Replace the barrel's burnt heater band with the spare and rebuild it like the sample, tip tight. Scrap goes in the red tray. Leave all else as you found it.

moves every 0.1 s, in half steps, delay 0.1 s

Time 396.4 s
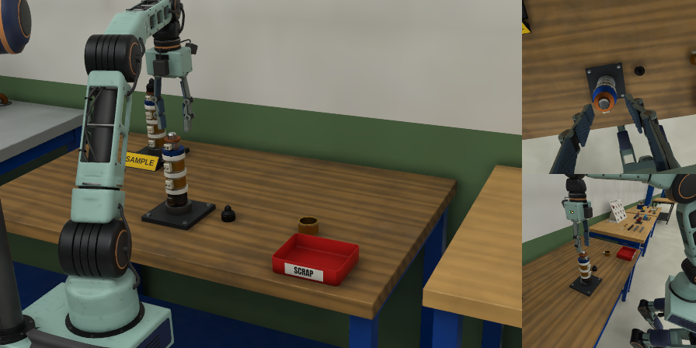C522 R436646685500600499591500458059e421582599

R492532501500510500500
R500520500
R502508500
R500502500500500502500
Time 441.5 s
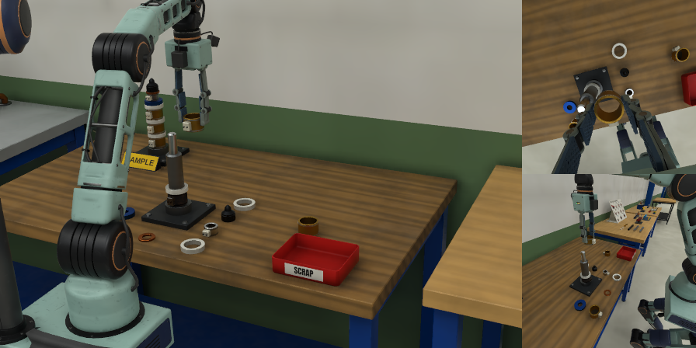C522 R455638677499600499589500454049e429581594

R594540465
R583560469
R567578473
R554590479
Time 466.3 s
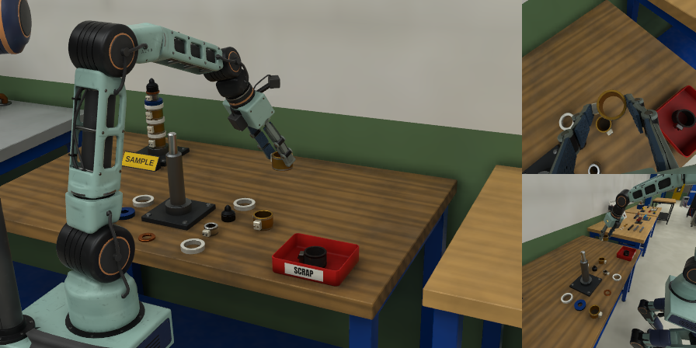C522 R497654659538587532566499425060e423570564

R458446516500462500500
R454452516500462500500
R452462519500464500500
R448472519500464502500
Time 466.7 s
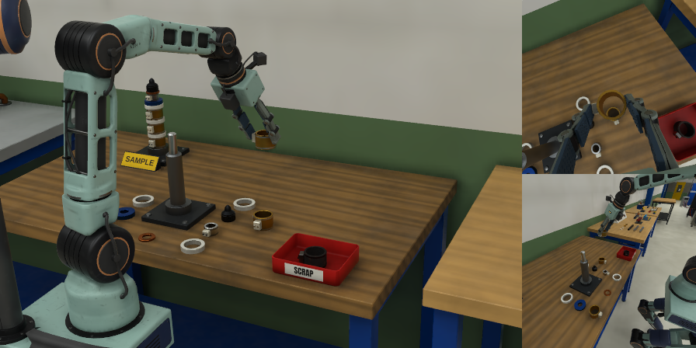C522 R488643662528587542584499446060e420569560

R444480522500464502500
R440486522500464500500
R437494525500462500500
R433498527500462500500
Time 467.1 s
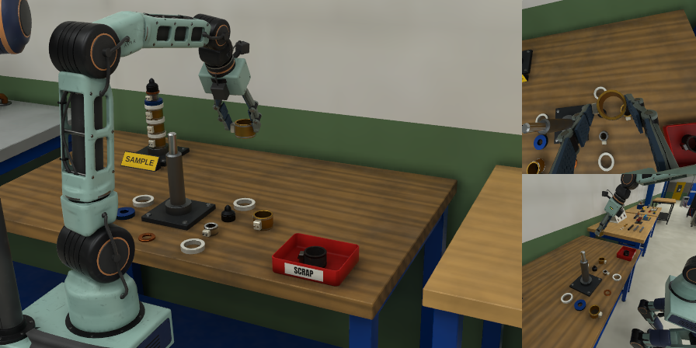C522 R475639667514587548596500472060e418569559

R433502527500464502500
R431502525500464502500
R431502527500464500500
R431502527500464500500
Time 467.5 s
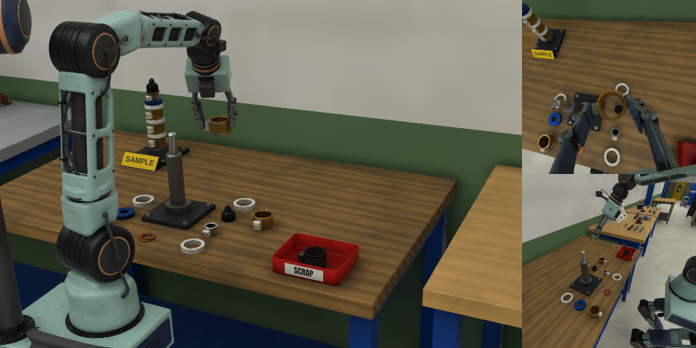C522 R460639673500587550600500499060e419569561

R431502529500462502500
R431502527500462502500
R435502527500466500500
R441500524500468500500
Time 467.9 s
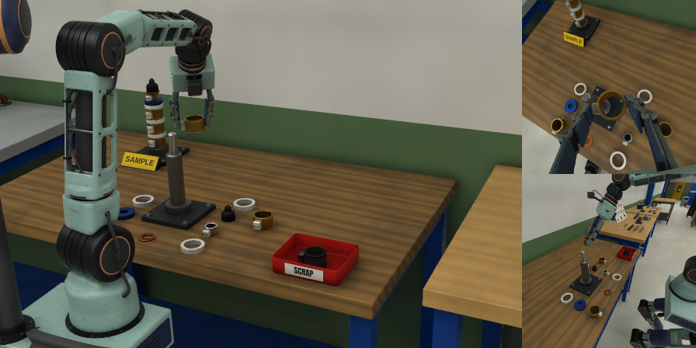C522 R445640679486587548596501527060e421570565

R456500518500474502500
R473500512500484502500
R481500509500490500500
R483500506500492500500
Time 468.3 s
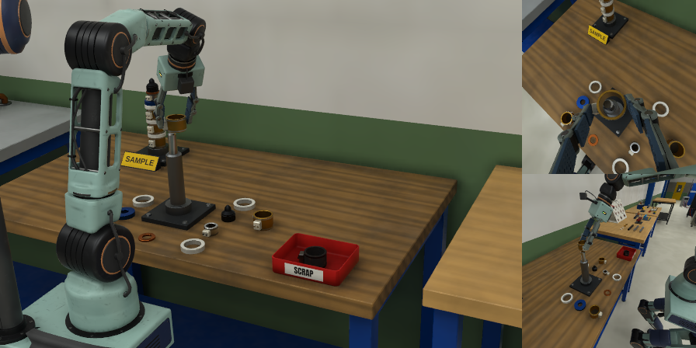C522 R437640683478587545590501543060e423571569

R488500504
hold
hold
hold
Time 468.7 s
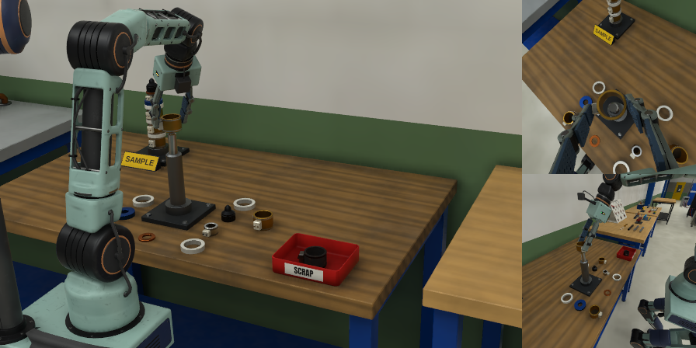C522 R435640683476587544589501545060e423571569

R500528498502488500500
R500558498502478500500
R502568498500476502500e531510522
R501560496500478500500
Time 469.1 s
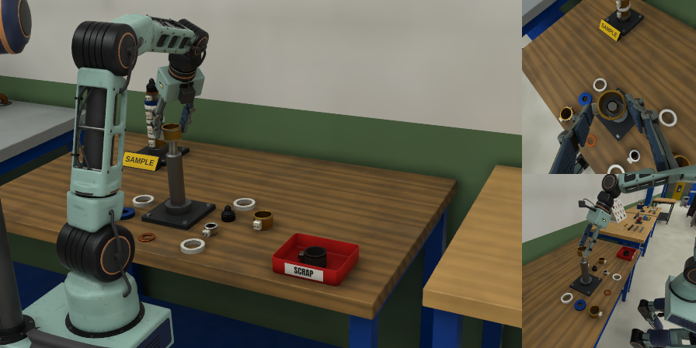C522 R434650683470586541583501556060e427572572

R502544498500484500500
R500530500500488500500
R502538500500486500500
R502556498502480500500
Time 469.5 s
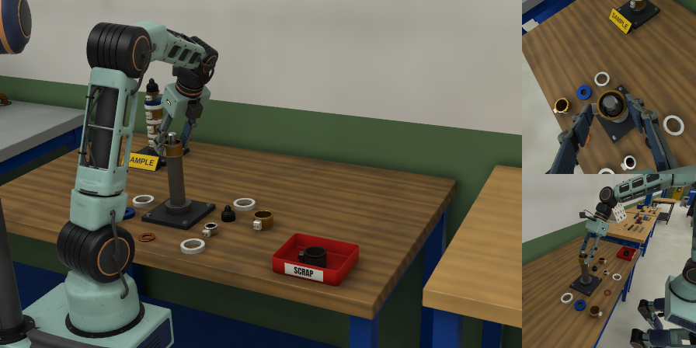C522 R435658683466586538575501566060e431574576

R502578500500474500500
R502590500498468500500
R502594500498468500500
R502590500500470500500
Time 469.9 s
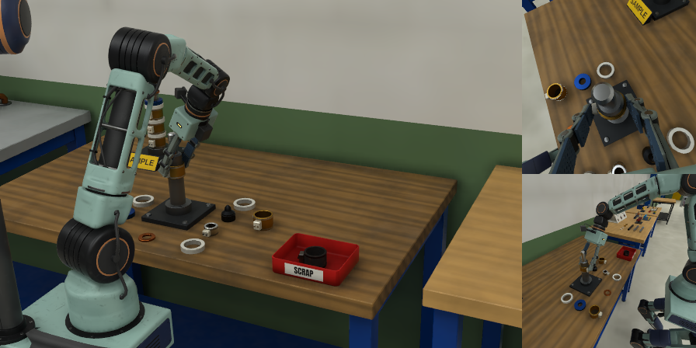C522 R435675683458586530559500580060e440579585

R502580500500474500500
R502562500498480500500
R500542500498488498500
R500526498
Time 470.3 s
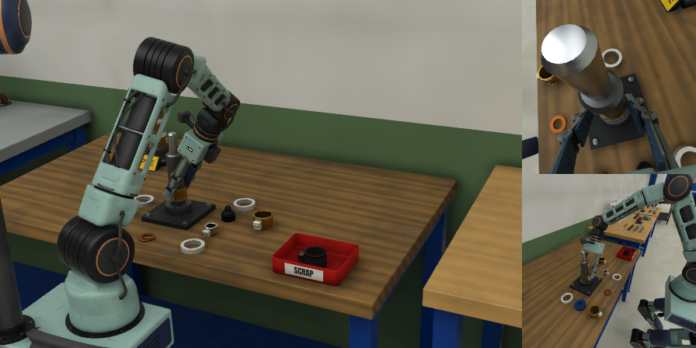C522 R436688683454585524546500589060e448586592

R500514498
hold
hold
R500500500500500500500
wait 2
R500500500500500500504
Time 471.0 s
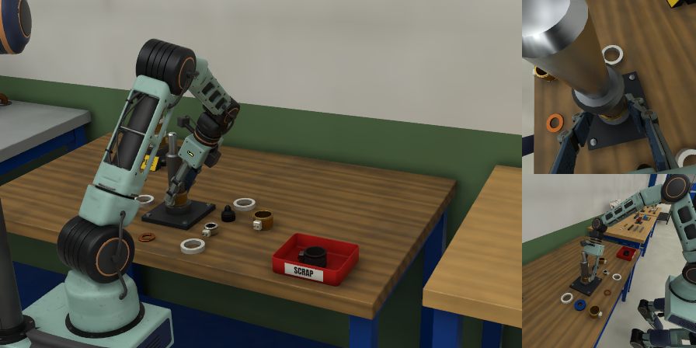C522 R436689683454586524546500589060e448586592

R500500500500500500517
hold
hold
hold
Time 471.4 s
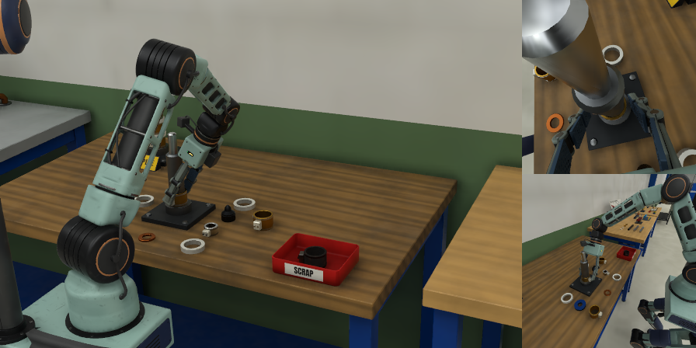C522 R436689683454586524546500589077e448586592

R502490500
R504468497498500500500
R507440495
R511414494
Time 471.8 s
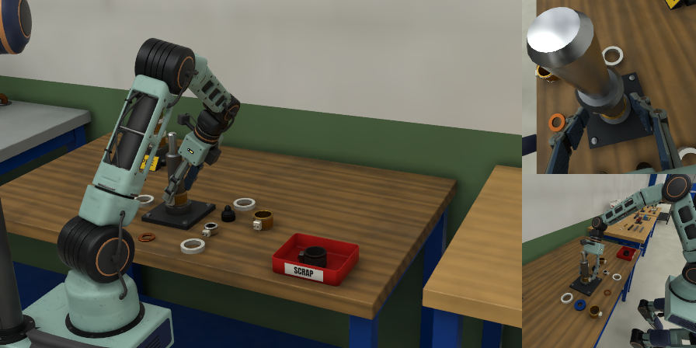C522 R436684683454586523546501589077e446584590

R515396492
R515390492
R513388492
R511388494
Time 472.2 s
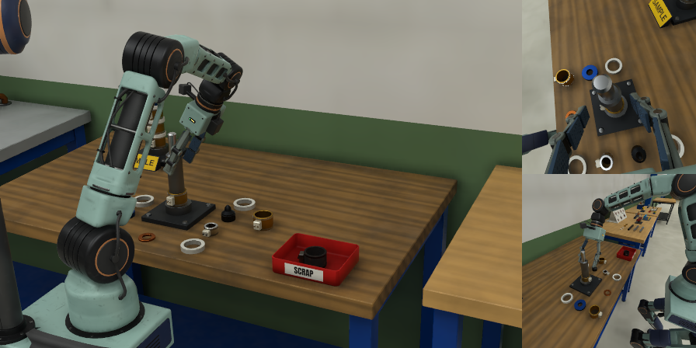C522 R439662681454586523546501589077e442579584

R502398502500504500500
R486422514500516502500
R467446527500526502503
R454472536500532500500
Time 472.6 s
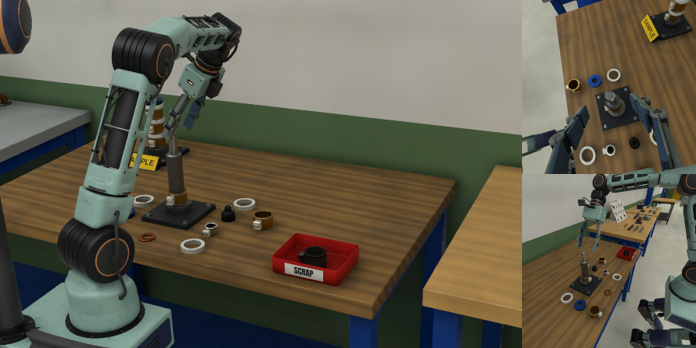C522 R438642682456586527553501585077e437577581

R445490544500536500500
R442502546500538500500
R443508544500538500500
R447516541502538502500
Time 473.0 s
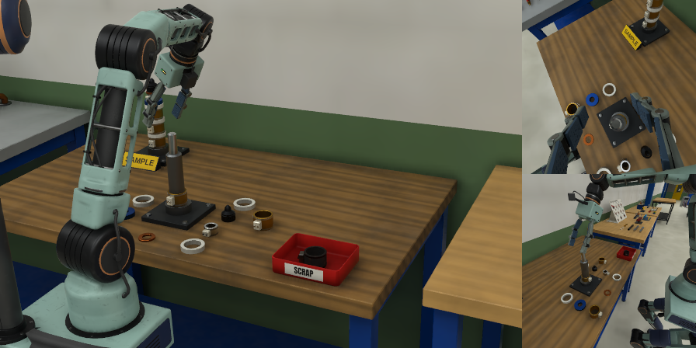C522 R427640692465586537574501567080e430575580

R452524537502538502500
R460532530502538500500
R463538527500538500500
R471544522500538500500
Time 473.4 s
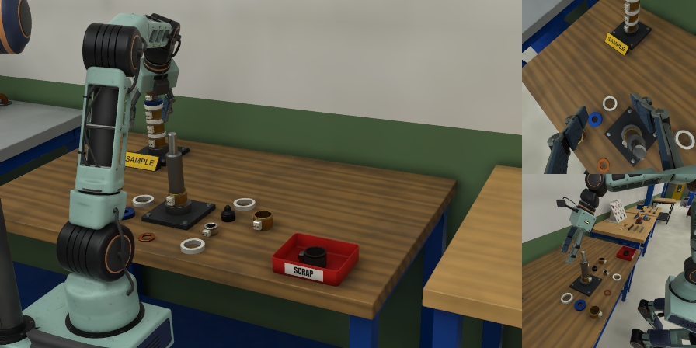C522 R417647699477586545590501543080e424574581

R480550517500538500500
R483558510502538500500
R485566508502538500500
R489572508500538500500
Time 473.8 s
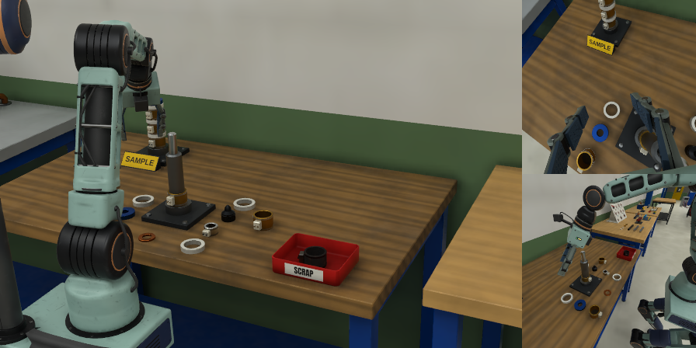C522 R412658703491586550599501516080e419574583

R491574507500538500500
R491574507500538500500
R489574506500540500500
R489574508500540500500
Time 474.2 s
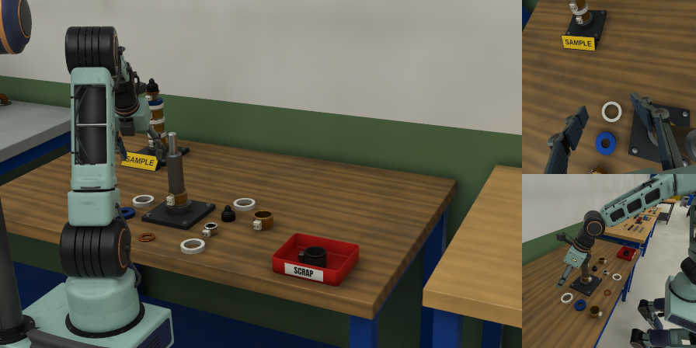C522 R410674704506586550599500487080e412577591

R491570505500538500500
R495566505500534500500
R496558503500528500500
R498542502500522500500
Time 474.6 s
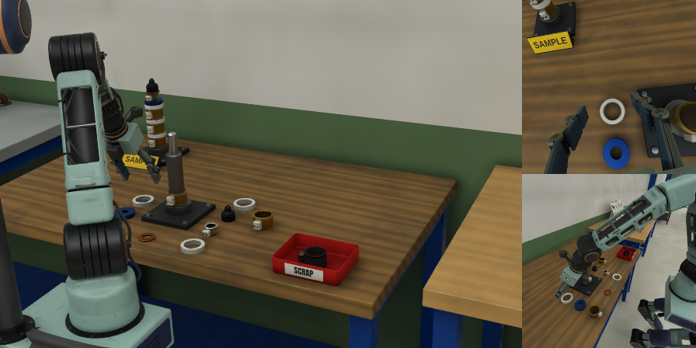C522 R408690705520586546592500462080e401583599

R498524500502514500500
R500512500
hold
R500500500
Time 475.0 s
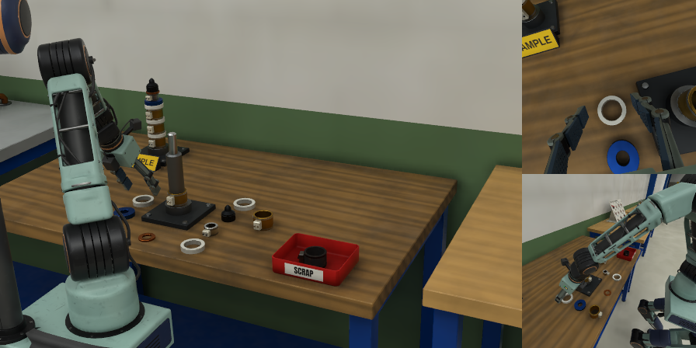C522 R408695705524586545589500454080e398585601

hold
hold
R500514500498500500494
R500530498
R500532500
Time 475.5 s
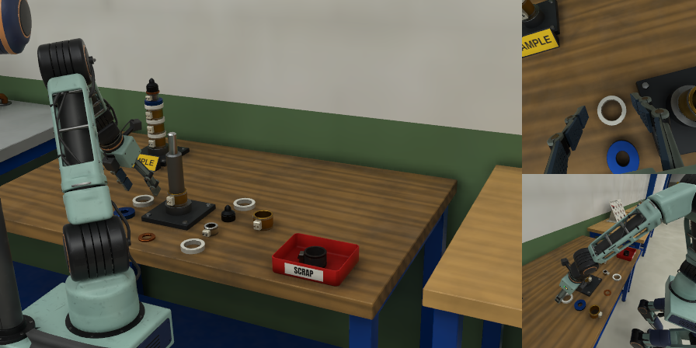C522 R408697705524586544589499454079e397586603

R500522500
R500514498
hold
R500500500
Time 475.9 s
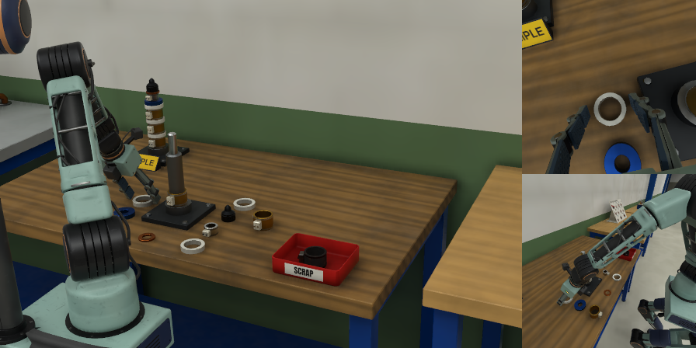C522 R408701705524586544589499454074e396587604

hold
R500500500500500500478
hold
hold
hold
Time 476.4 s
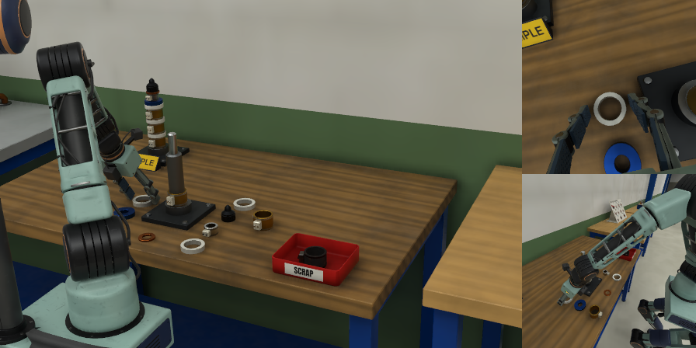C522 R408701705524586545589500454061e396587604

hold
hold
R500488500500500500493
R500466500500500500504
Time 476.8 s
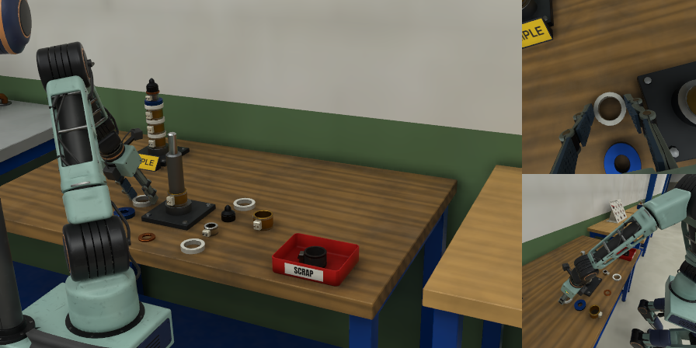C522 R408701705524586544589499454057e397587603

R502438498
R503416496
R509404493
R513398490
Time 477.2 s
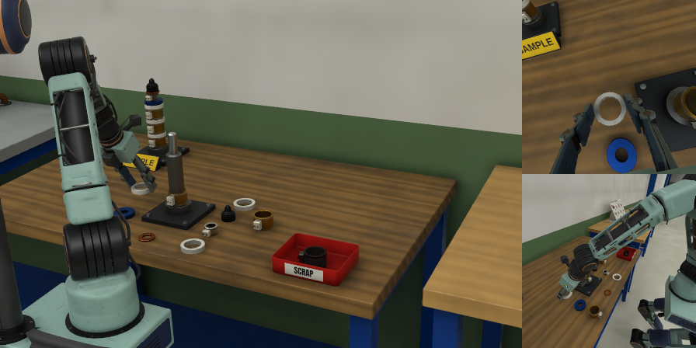C522 R409686705524586545589500454057e401581596

R517400488
R517400488
R518400487
R520402485
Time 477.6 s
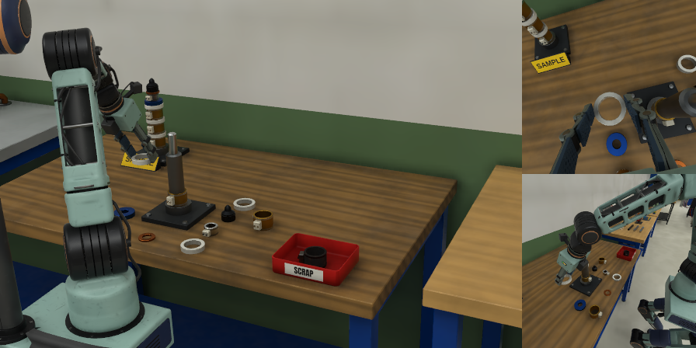C522 R412664702523586545589500454057e406576586

R529410478
R544420466
R554440454
R564460449
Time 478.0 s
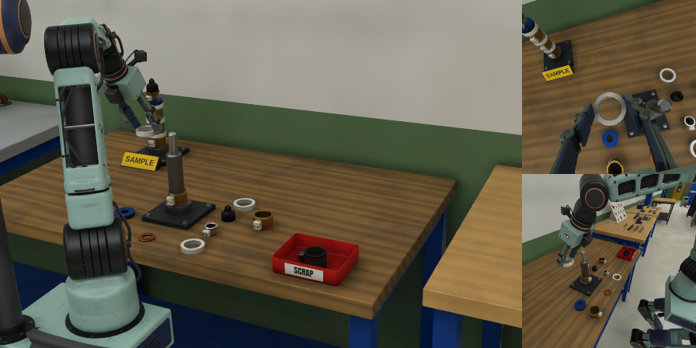C522 R420645696523586545589500454057e410572576

R560480454
R548494463
R533500473500502498500
R522502481
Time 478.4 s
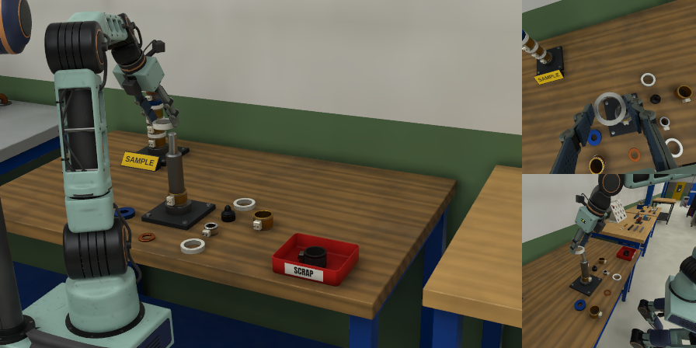C522 R431641687523586545589500454057e413570567

R515502488
hold
hold
hold
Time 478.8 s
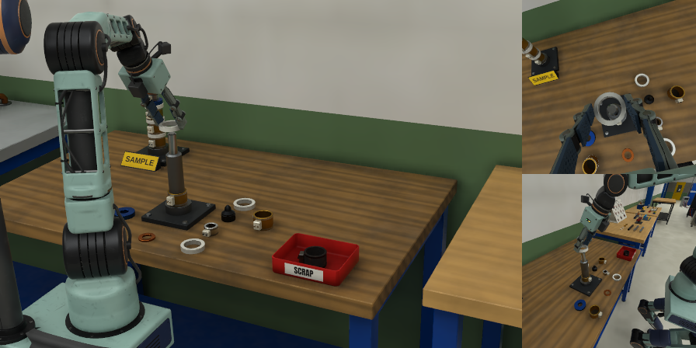C522 R434642685524586545589499454057e413570566

R500532498
R502562498
R502570500
R502564498
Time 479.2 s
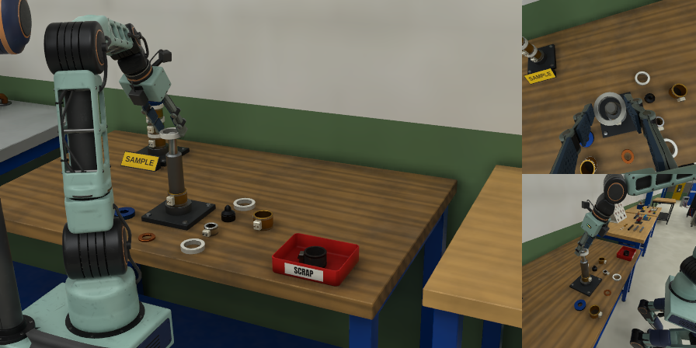C522 R434650684524586545589499453057e413570568

R500546498
R500532500
R500538500
R500560500
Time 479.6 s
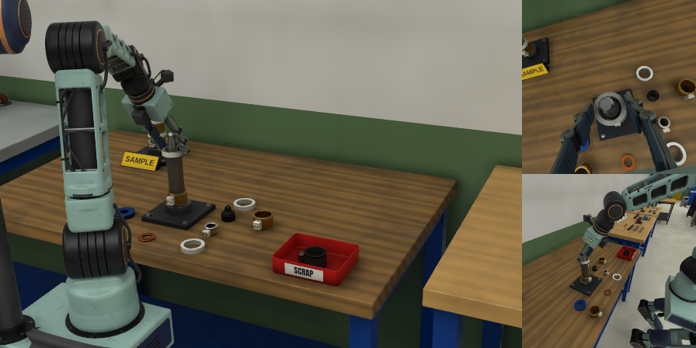C522 R434660684524586545589499453057e413570570

R500576500
R498580500
R498574498
R498558498
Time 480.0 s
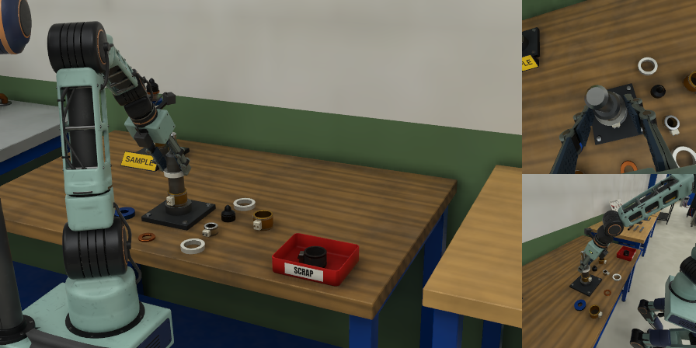C522 R434676684524586545588499453057e412572577

R498538500
R498522500
R500510500
hold
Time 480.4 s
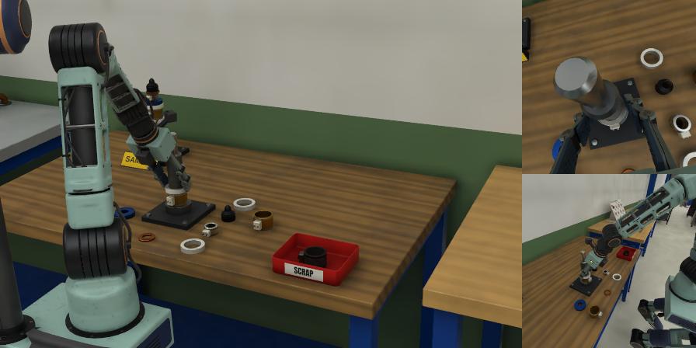C522 R434683684525586545588499453057e411573580

hold
R500500500500500500500
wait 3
R500500500500500500517
hold
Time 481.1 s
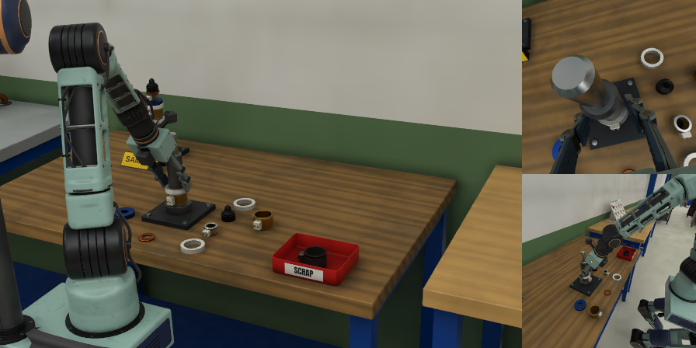C522 R434683684524586545588499453059e411573580

hold
hold
R497494496
R492474485
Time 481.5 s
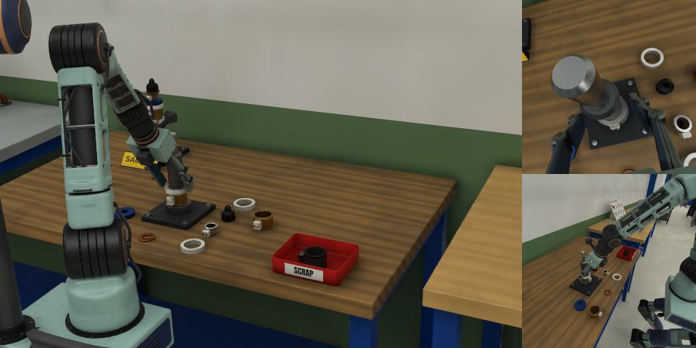C522 R434683684524586545588499453074e411573580

R484450472500500502500
R481428460
R482416454
R487412449498500500500
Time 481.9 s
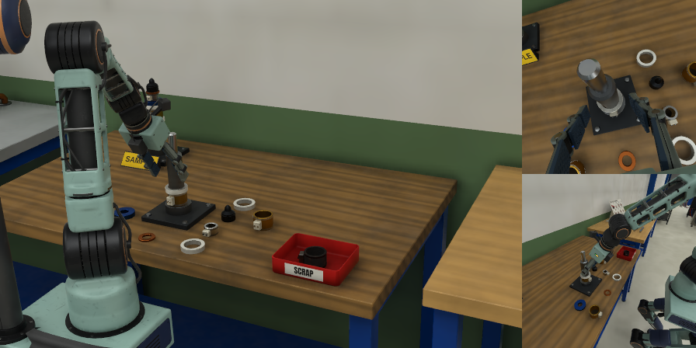C522 R430669676524586545588500453074e413569565

R510430452494500503500
R552470467485500506500
R588508480477500511497
R599530489477500511500
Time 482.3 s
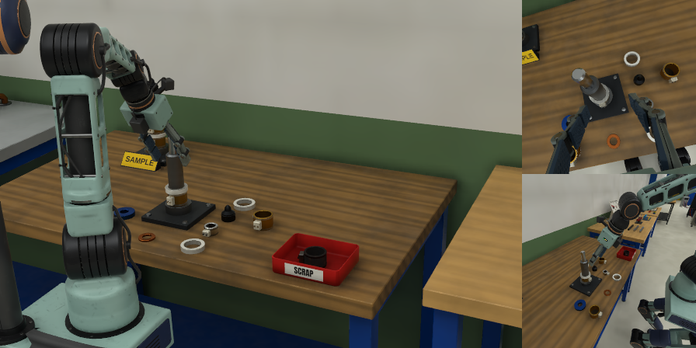C522 R439661668519591537589500454073e415569560

R603534488479500509500
R602534490481500509500
R604536492481500511500
R600538491479500511500
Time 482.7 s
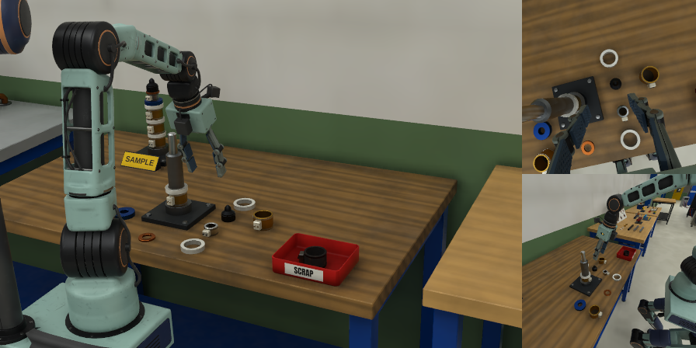C522 R461668666511597523589501454071e418572575

R598544491477500509500
R594550491481500507500
R586554491483500506500
R572556492485500508500
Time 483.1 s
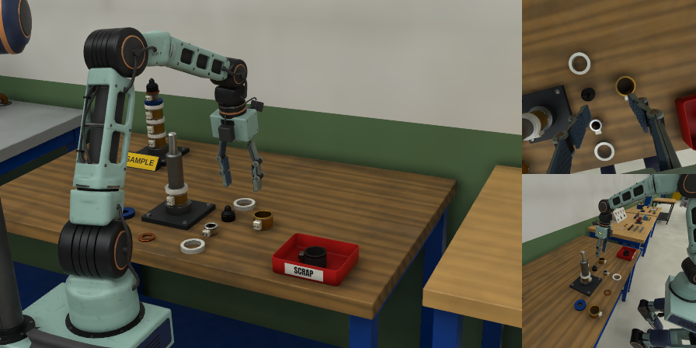C522 R481679664504600508589500454071e428580593

R554558497485500506500
R528548500488500504500
R508534501
R502516500498500500500
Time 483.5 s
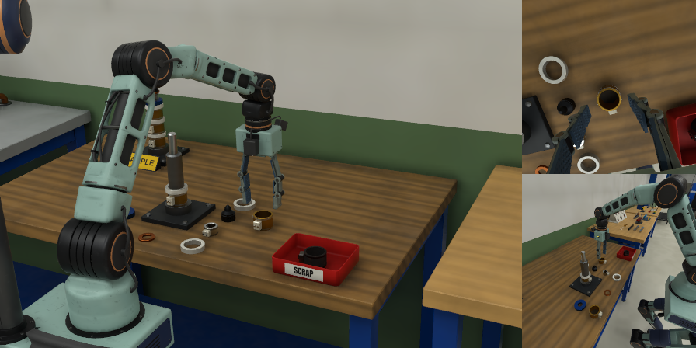C522 R489689664499600499589500454071e435587602

R500502500
hold
hold
R500520500502502500496
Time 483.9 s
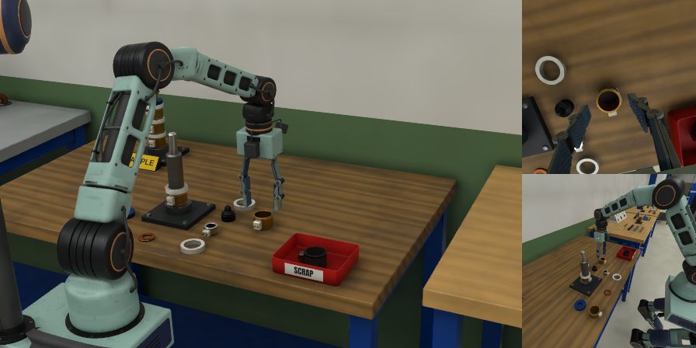C522 R489690664499600498589500454071e435588603

R500540500
R500542500
R498532500
R500516500
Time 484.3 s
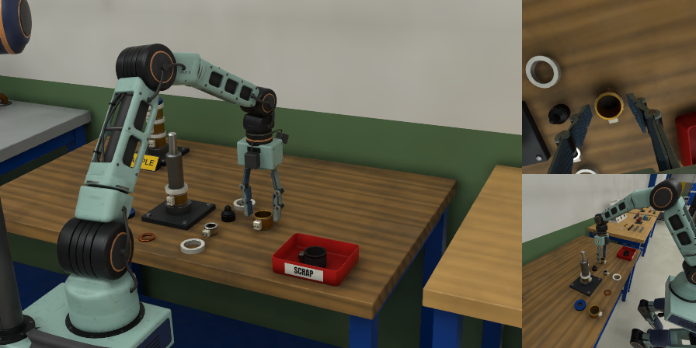C522 R489697664499600499589500453067e437589605

R500506500
hold
R500500500500502500477
R500500500
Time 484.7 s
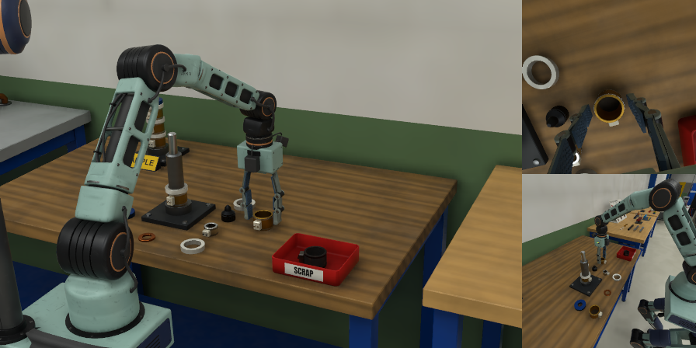C522 R489698664499600499588500453065e437590605

hold
hold
hold
hold
